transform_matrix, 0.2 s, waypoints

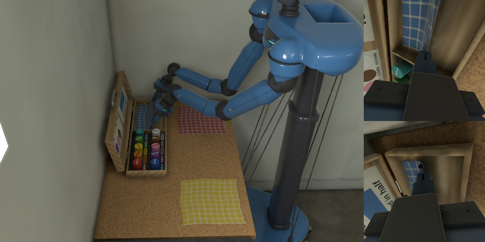R 605 -391 883, 50 0 -86, -86 0 -50, 2. L 604 -173 884, 51 0 -86, -86 0 -51, 2. Base. Camera 513 1513 2154, -3 -80 -60, -100 3 1
right matrix: -0.001 -0.863 0.505 0.605 -1.000 0.001 0.001 -0.391 -0.002 -0.505 -0.863 0.883; gripper: 0.002
left matrix: 0.000 -0.860 0.510 0.604 -1.000 0.000 0.001 -0.173 -0.001 -0.510 -0.860 0.884; gripper: 0.002
base: 0.000 0.000 0.000

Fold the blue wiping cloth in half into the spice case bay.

right matrix: -0.001 -0.884 0.467 0.590 -1.000 0.001 0.001 -0.391 -0.002 -0.467 -0.884 0.870; gripper: 0.000
left matrix: 0.000 -0.882 0.472 0.589 -1.000 0.000 0.001 -0.172 -0.001 -0.472 -0.882 0.871; gripper: 0.000
